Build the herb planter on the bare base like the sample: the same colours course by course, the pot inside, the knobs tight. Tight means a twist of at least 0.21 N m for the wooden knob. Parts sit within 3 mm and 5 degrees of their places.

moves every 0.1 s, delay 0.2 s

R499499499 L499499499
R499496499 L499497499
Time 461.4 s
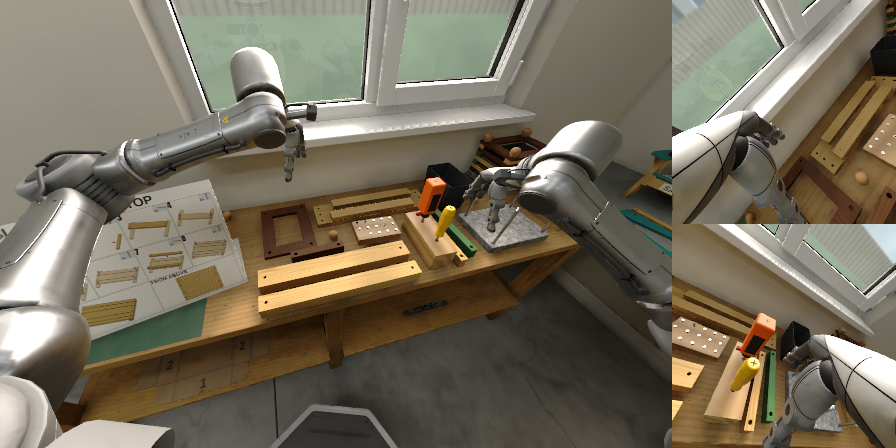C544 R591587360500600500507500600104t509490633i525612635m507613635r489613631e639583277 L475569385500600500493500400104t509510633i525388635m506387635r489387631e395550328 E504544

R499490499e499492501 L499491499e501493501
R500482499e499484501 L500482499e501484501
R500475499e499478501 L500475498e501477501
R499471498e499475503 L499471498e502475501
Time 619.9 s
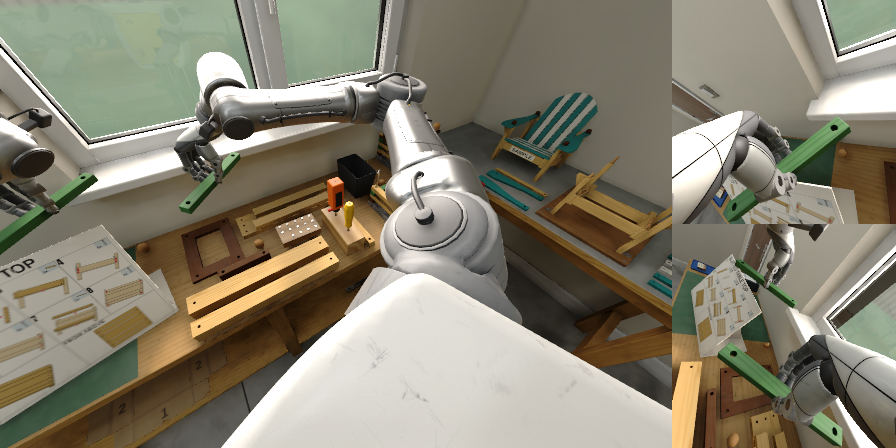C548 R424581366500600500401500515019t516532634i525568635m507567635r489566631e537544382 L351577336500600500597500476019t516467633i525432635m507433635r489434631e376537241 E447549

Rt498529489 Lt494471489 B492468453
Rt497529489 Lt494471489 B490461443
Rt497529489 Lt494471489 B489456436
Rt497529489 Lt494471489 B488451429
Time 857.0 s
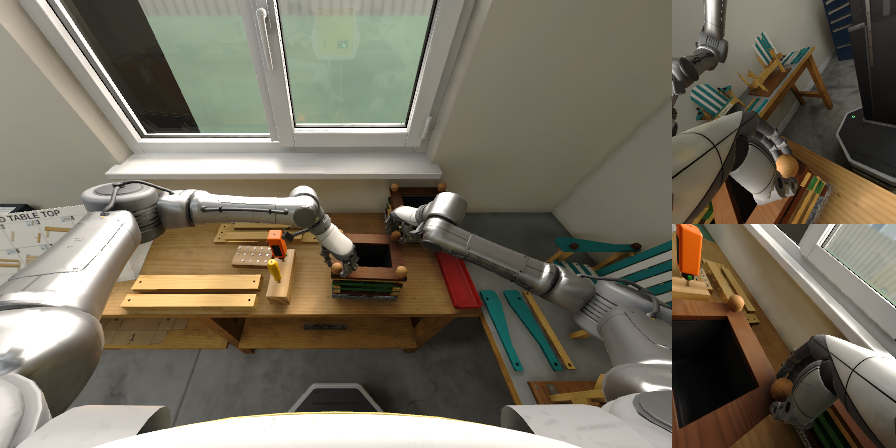C548 R552646370501600500435501576033t515526634i525575635m506576635r489576632e630592288 L502645340498600500406498533031t515473634i525426635m506426635r488429631e399573323 E500549

R500497500499443501500 L499499498501443499500e488565456
R499497500499442501500 L499499499501442499500
R497497499499441501500t501503500i500497500m500496500r500495500 L500500499502440499500t501497500i500504500m500503500r501505500
R498497498499440501500t501505500i500495500m500495500r500494500 L500500499502440500500t501495500i500505500m500504500
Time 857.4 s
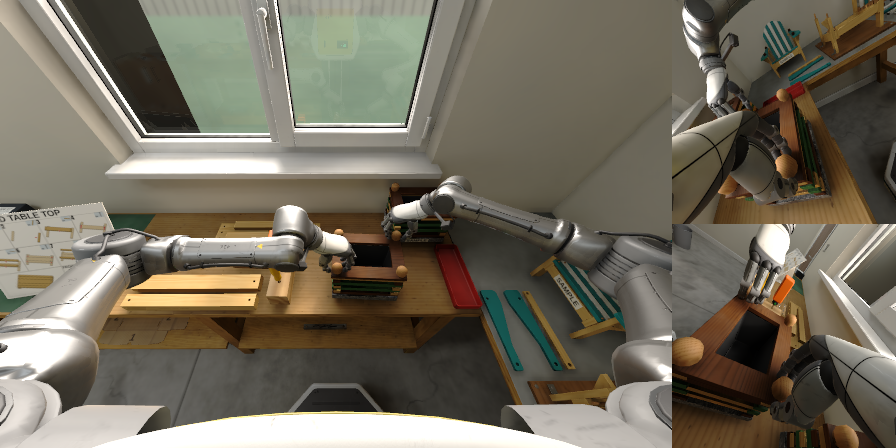C548 R553645371501600500401501517033t515526634i525575635m506576635r489577632e630579298 L502645339499600499406499466033t515474634i525425635m507425635r488424631e393590311 E500549

R498497498499446500500m500495500r500494500 L500499498501446500500i500505500m500504500r500505500
R498497499499457500500t500501500i500499500m500499500 L499499498501457501500t500501500m500504500r500503500
R498498499499479500500t500506498i500498499m500498499r500496500 Lt500495499i499503499m500501500r500504500
R499499498499504499500t501513496i499494498m500497498 L499499499501504501500t501489497i499507498m500503499e496494506
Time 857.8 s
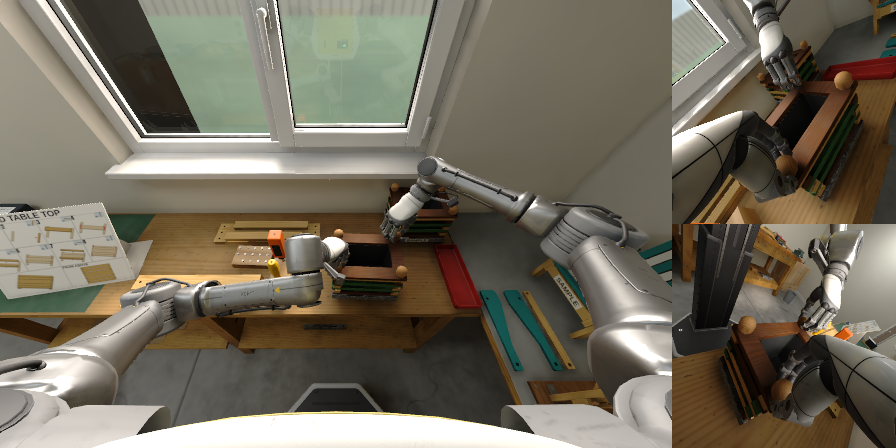C548 R553645371500600501418500443027t515529634i525571635m506572636r489570632e616577313 L502645339501600499457499410027t515471634i525429636m507427635r489429631e405615296 E500549

R499499498499528499500t501517495i499491497m500496498 L499500499501529501500t501483496i498509497m500504498
R499499498500546499500t501514497i499493499 L498499499501547501500t501485496
R499499498500556500500t501515496i499492498m500496499 L498499499500556500500t501484496i499509498m500505499r500501500
R500499498500560500500t501515496 L498499500499559499500t501485496
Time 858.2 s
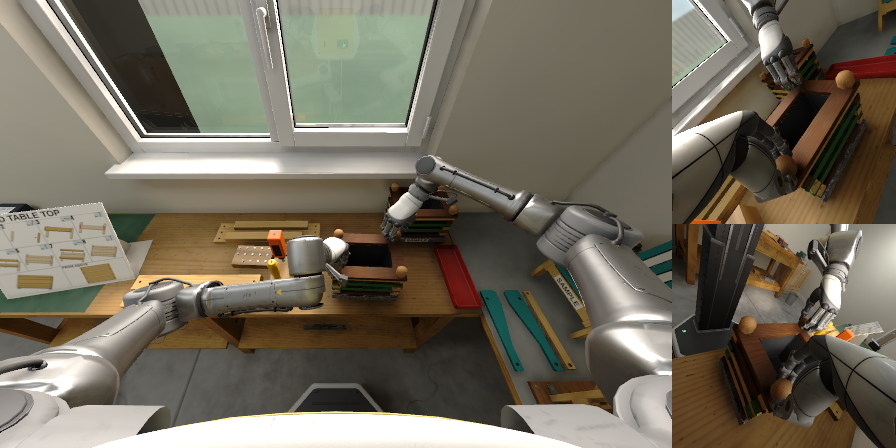C548 R553645371501600500407501463024t515531634i525571635m506571635r489567632e618578310 L502645339499600500438500422023t515469634i524430635m507428635r489433631e402611299 E500549

R500500498500559501500t501516496i499490498m500495499r500499500 L498499501499559499500t501486496m500506498r500501500
R499499497501557501500t501515496e519525462 L498499502499558499500t500486496
R499499497502556501500t501515496 L499499502499556499500t500486496
R498499498502557501500t501515496i499490497 L499499502500555500500t500486496
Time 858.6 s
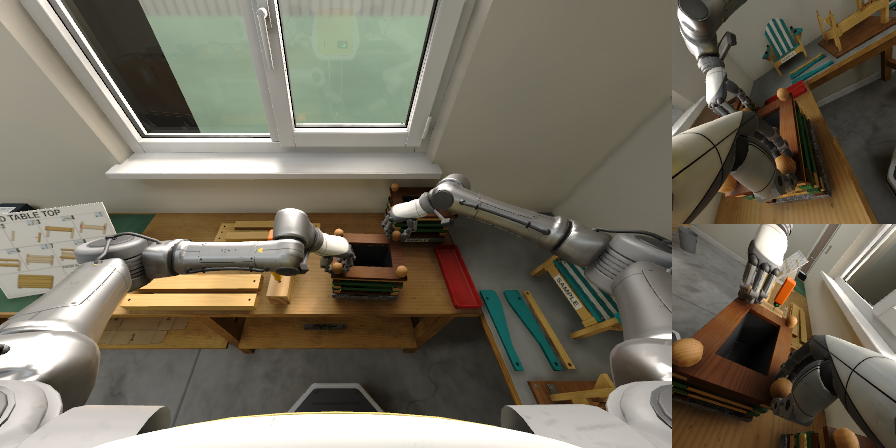C548 R553645371501600499410502543023t515532634i525571636m507571635r489566632e631582296 L502645339499600500400499493022t515468634i525431635m507428635r489434631e394584315 E500549

R498499498502553501500t500509498i499494498m500497499 L500498502500552499500t500491498i499505499m500503499
R498499499501544500500t500501500i500499500m500499500 L501498501499544499500t500499500i500501500m500501500
R498499499501526500500t500499500i500501500m500501500r500501500 L501498501499527499500t500501500i500499500m500499500r500499500
R499499499501501499500 L501498500499501500500
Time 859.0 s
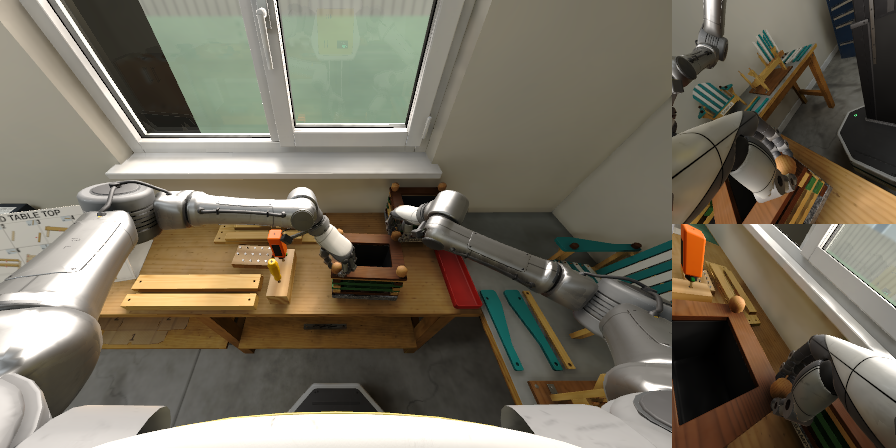C548 R552645371499600500454500589024t515531634i525571636m507571635r489566632e628596287 L501645339500600501416499554023t515469634i525431636m507428635r489434631e402571325 E500549

R499499498500477499500t500500499i500501500m500501500r500502500 L500499500500477501500t500500499i500499500m500499500r500498500
R499499498500458499500i500502500m500502500r500502500 L499500499500458501500m500498500r500498500e471507484
R499499499500448500500t500497500i500504500m500504500r500504500 L499499498501449500500t500502500i499498500m500497500r500496500e466530471
R500498499500445501500m500504499e506452531 L499499497501445499500i499499499m500498500r500497500
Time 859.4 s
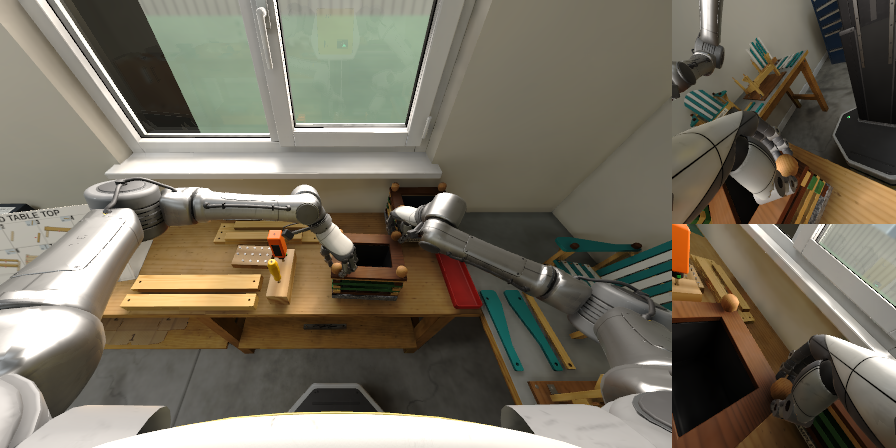C548 R552645370501600500440501580028t515529634i525574636m506573636r489568632e629594288 L502645340498600500408498540028t515471633i526427636m507427635r489432631e401571324 E500549

R500497500499444501500m500502499r500503500 L498499497501443498500e481564456
R499497500499442501500r500504500 L499499498501442499500
R498496500499441501500t500502500i500497499m500498500r500498500 L500499499501441499500t500499500i500502500m500502500r500502500
R498497499499441501500t501505501i500494500m500496501 L500500499502440500500t501496500i500504500m500505500
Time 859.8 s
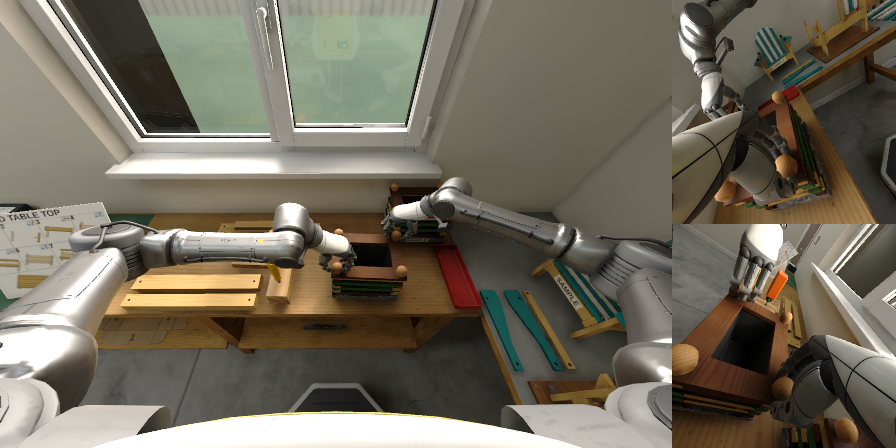C548 R553645371501600500403501525034t515527634i525577636m506577635r489572632e631580297 L502645339499600499404499473031t515473634i525426635m507425635r489429631e393586313 E500549

R498497499499443501500t501504500 L500500499502443500500i500504500
R498498499499453500500t501504500i500495500m500495500 L499499498502453501500t500501500i500501500m500502500
R498498498499468500500i499498499m500499499r500498500 L499499498501469501500t500495499i499503499r500501500
R499498498499494499500t501510497i499494498m500498499 L499500498501494501500t501488497i499506498m499502498
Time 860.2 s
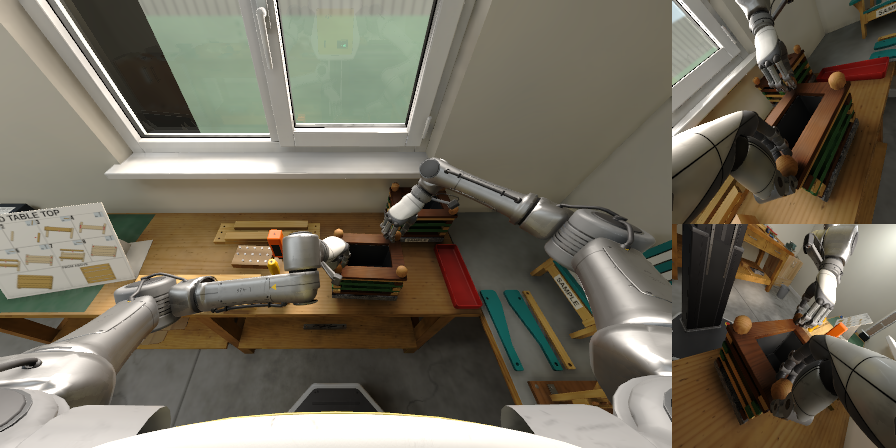C548 R553645371499600501415500448027t515530635i525572636m506573636r489569632e617577311 L502645339501600499452500412027t515471634i525429635m507428636r489431631e403612298 E500549

R499498498499519499500t502517495i499492497m500497498 L499500499501519501500t501484496i499509497m499504498r500501500e482483509
R499499498500540499500t502518495i499492498m500496499 L499500499500540501500t501487497i499508498
R499499498500552500500t501517495i499492498m500495499r500499500 L498500499500553501500t501486496i499508498
R499499499500559500500t501517495e539500464 L498499499500559500500t501486496
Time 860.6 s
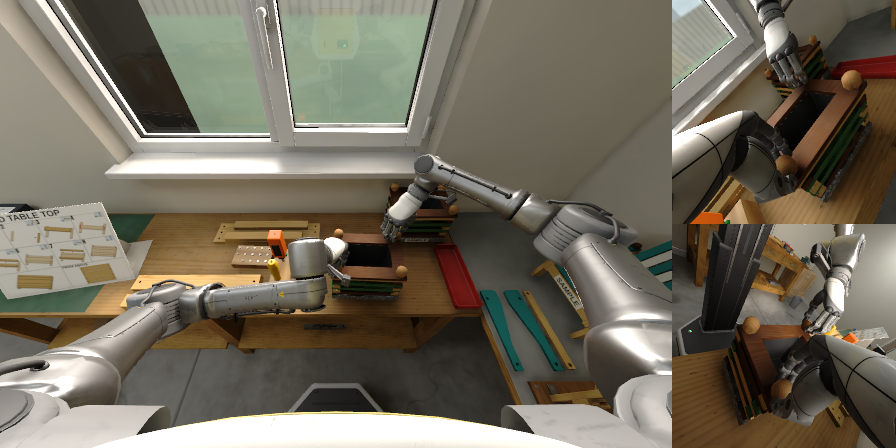C548 R553645371501600500410500456024t515531634i525570635m506572635r489568632e617578311 L502645339500600500444500417024t515469633i525430635m506429634r489432631e403613298 E500549

R499499499501560500500t501517495 L498499500499560500500t501486496i499509498m501504499r500501500
R499499498501558500500t501516495e523519462 L499499501499559499500t500486497m501505499
R499499498501557501500t501516495m500495498e510539462 L499499502499557499500t500487497
R499499499501557501500t501516496 L499499502499556500500t500486497i499507498e525444540
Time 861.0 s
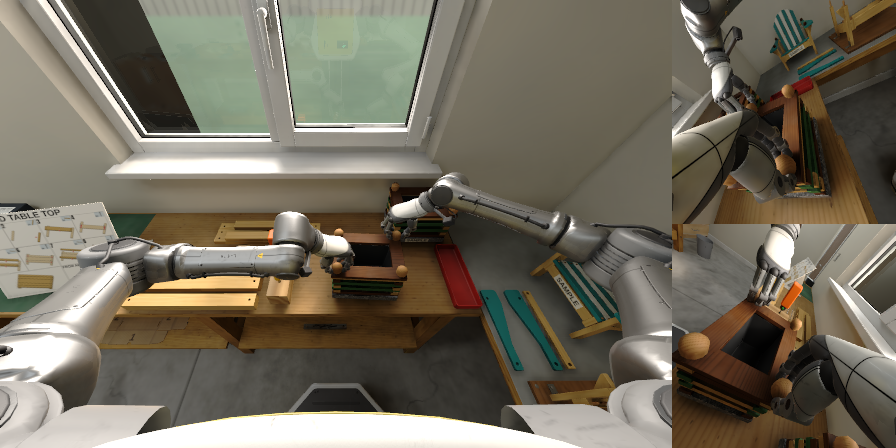C548 R553645371502600499404502526024t516532634i525570635m507573635r489567632e629577301 L502645339498600501403499475023t516468633i525430635m506427635r489433631e394594309 E500549

R499498499502555501500t501513496i499493498m500496498 L500498502499554500500t500489497i499506498
R499498499502547500500t500505499i499497500m500498500 L501498501499547499500t500496499i499503499m500502499
R499498500502535500500t500499500i499500500m500500501 L501498500499535499500t500501500i500501500m500499500
R499498500501511499500i500501500r500501500 L501498500499512500500i500499500r500499500
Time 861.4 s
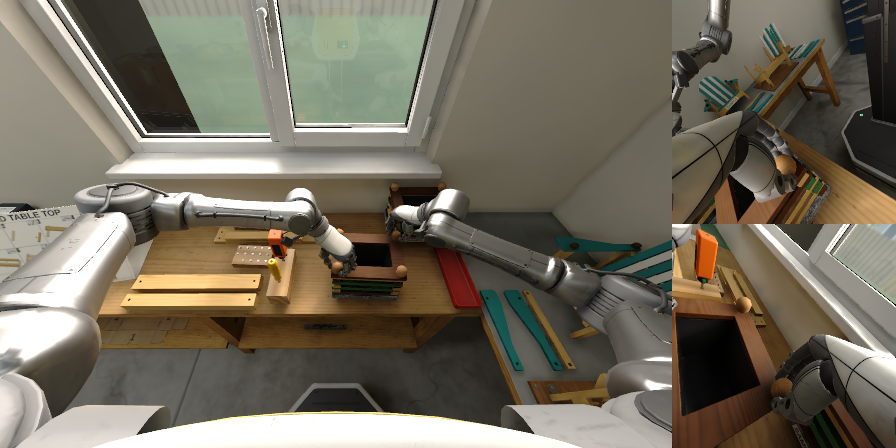C548 R552645371499600499455500589024t516532634i526571635m507573635r489567632e627598286 L501645339500600501416499555023t515469634i525430635m507428635r489433631e404571326 E500549

R499499499500487499500t500500499m500501500r500502500 L501498500499487500500t500501500m500499500r500498500
R500499499500465499500t500500499r500502500 L499499499500465501500i500499500m500499500r500498500
R500499499500451500500t500499500i500503500m500503500r500503500 L499500498501452500500t500501500i500499500m500497500r500497500e466517477
R500498499500445500500t500498500r500503500e511448529 L499499498501446499500m500498500e467540466
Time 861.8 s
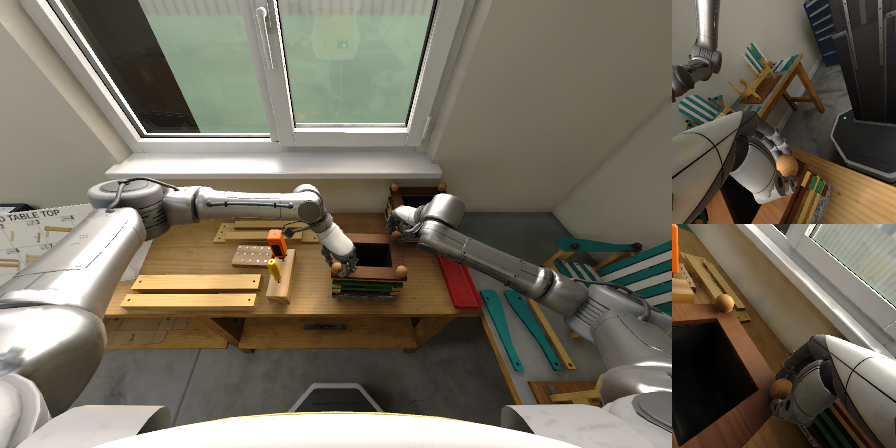C548 R552645370500600500447501585028t515530634i526572635m507574636r489568632e628596287 L502645340499600500411499546028t515471634i526428635m507426635r489431631e402571325 E500549

R500498500500443500500m500501500 L499499497500444498500m500499500
R500498500500443501500t500498500r500502500 L499499498501442499500t500500499
R499496500499442501500t500500501i499499500m500498499r500498500 L500500498501441500500t500499500i499500500r500501500
R498496499499440501500t501504500i499495500m500494499 L500500498502440500500t501497500m500504500
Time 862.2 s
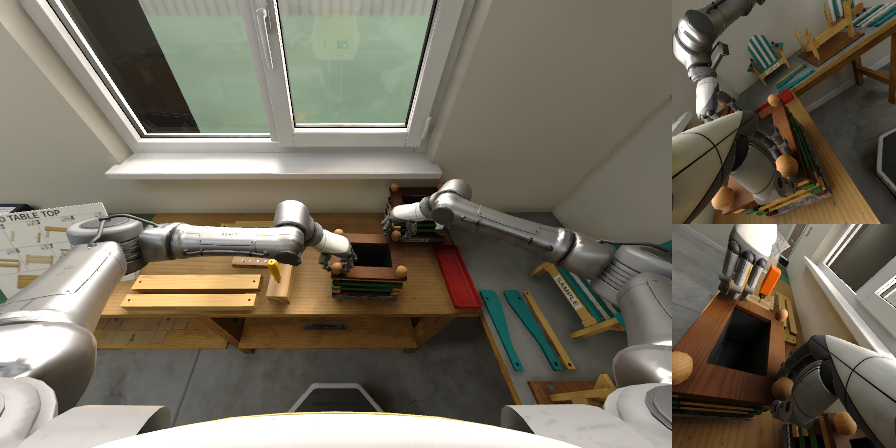C548 R553646371502600500405501532032t515528634i525575635m507576636r489571632e631582295 L502645339499600499402499481030t515472634i526427635m507424635r489429631e394583315 E500549

R498497499499440501500t501505500 L500499499502441500500t500497501m500505500
R498498499499448501500t500502500i500499500m500499500 L499499499502449500500t500502500m500505500r500501500
R499498499499460500500t500505499i500498499m500499499r500499500 L499499498501460501500t500499500i500501500m499500500r500502500
R498498498499483499500t501512497i500495498m500498499 L500500498501484501500t501491498i500505499m500500499
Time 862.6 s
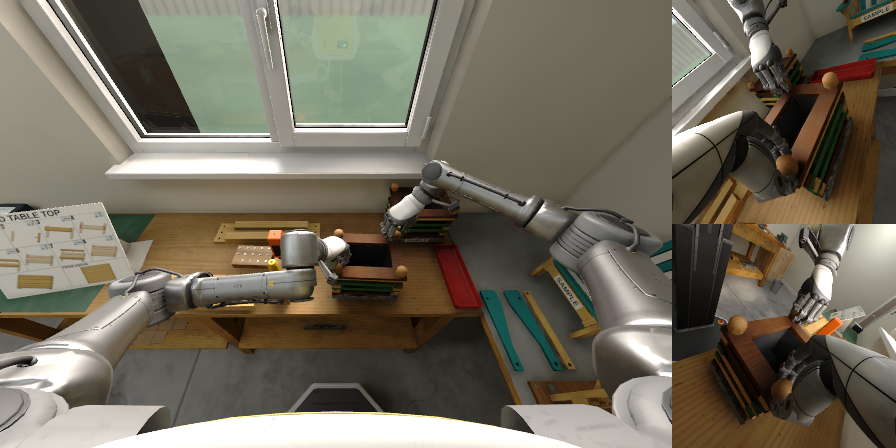C548 R553645371500600501411500454026t515530634i525572636m507572636r489569632e619578310 L502645339501600499447500415027t515471634i525427635m507428635r489430631e401610299 E500549

R498498498499509499500t501517495i499492498m500496499 L500500498501509501500t501484496i499509498m500503498r500499500
R498498498499532500500t501517495m500496499 L499500499501533501500t501483496i499509498r500501500e469472515
R498499498500548500500t501518495i499492498m500495499r500498500 L499500499500549501500t501484496m500504499
R499499498501557500500t501517495e540501464 L499500499500557501500t501484496
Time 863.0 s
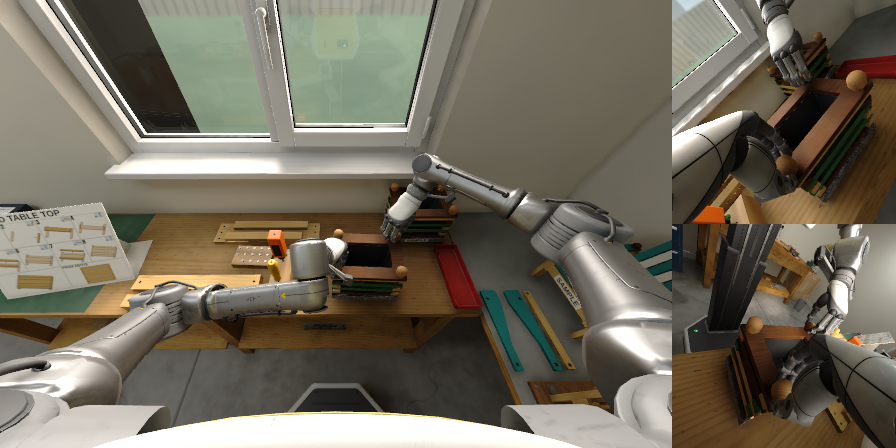C548 R553645371500600500413500450024t515531634i525570635m507572635r489568632e615578313 L502645339500600500450500413024t515469634i525429635m507429634r489431631e404614297 E500549

R499499499501560500500t501517495 L499500499499560500500t501484496i499509498
R499499498501559501500t501517495e527513463 L499500500499559499500t501485495
R498499498501557502500t501517495e512542458 L499500500498558499500t501485496
R498499499502556502500t501517495e498557460 L499500501499556500500t501485496e521437542
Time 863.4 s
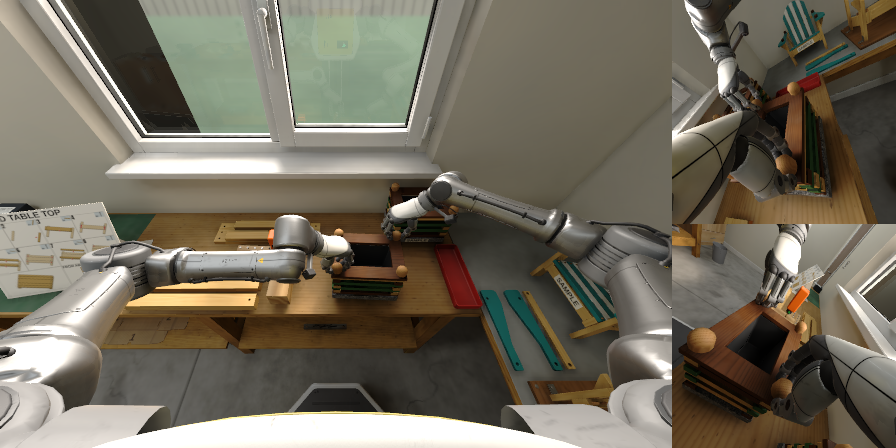C548 R553645371502600499402502518024t515531634i525570635m507572635r489567632e627578302 L502645339499600501406499467024t515469634i525429635m507429635r489433631e394596307 E500549

R499499499502555501500t501517495 L500500501499554500500t501485496i499509497
R499498500501550500500t501509498i499496499m500497499 L500499500499550500500t500492498i499505498m500502499
R499498500501541500500t499500500i500499500m500499500 L500499499499542499500t500499500i500501500m500501500
R500498500501529499500t500499500i500500499m500500499r500501500 L501498499499529499500t500501500i500500501m500499500r500499500
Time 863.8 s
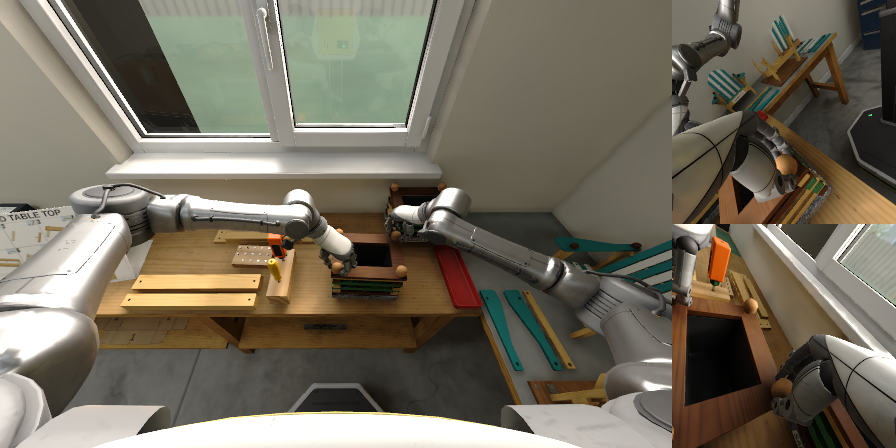C548 R552645371500600499443500582023t516532634i525570635m507573636r489566632e628595287 L501645340499600501409499542023t515468634i525429635m507429635r489433631e399571324 E500549

R500499500501515499500t500499500i500501500 L501498498499515500500t500501500i500500501
Rt500499500m500501500r500502500 L500499498t500501500i500500499m500499500r500498500
Ri500501500m500502500r500502500 Li500499499m500498500r500498500
Rt500497500i500503500m500503501r500504500 Lt500502499i500497499m500498500r500497500
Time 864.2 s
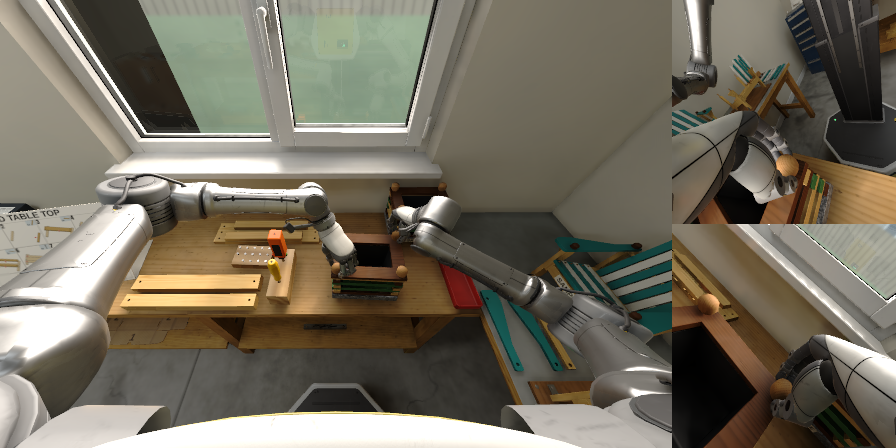C548 R552645371499600500473500596027t515529634i525572635m507573635r489567632e622607283 L502645339500600500428500570027t515471634i525427636m507428635r489432631e409570328 E500549

Rm500502500r500503500
R499499499500494500500t500498500 L500499499500495500500
R499499499500484500500r500503500 L499499499500484500500
R500499498500470500500r500505500 L498500499500470500500r500499500
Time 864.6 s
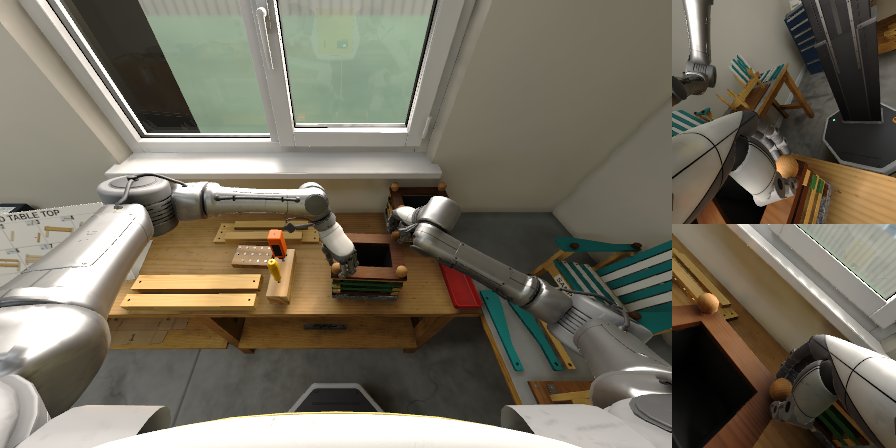C548 R552645371500600500471500596033t515526634i525575635m507576635r489571632e622606284 L502645339500600500427500568032t515473633i525425635m507426635r489429631e409570328 E500549

R499499498500456500500 L497500499501456500500t500500501r500498500
R499498499500447500500i499501500 L499500497501448500500t500501501m500499500r500495500e465536468
R500498500500443500500e506452534 L499499496500443499500e471567454
R500498500499442500500 L498500498501441499500e484578449
